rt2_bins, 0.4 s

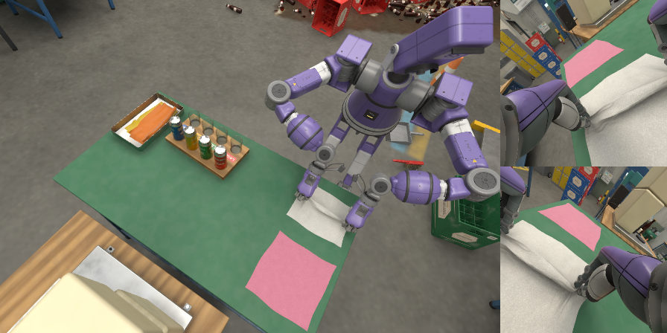R 509 -71 37, 0 0 -100, 100 -1 0, 0, tips 13 37 124, 24 44 124, 3 49 125, -12 47 121. L 518 118 34, 2 0 -100, -100 1 -2, 0, tips 14 -40 125, 18 -53 126, 3 -48 126, -13 -46 122. Base. Camera 1068 -64 1035, -48 -24 -85, -53 84 6

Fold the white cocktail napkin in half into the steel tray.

0 128 128 133 128 128 128 255 128 128 128 128 128 128 128 128 128 128 128 128 128 128 136 128 128 128 255 128 128 128 128 128 128 128 128 128 128 128 128 128 128 128
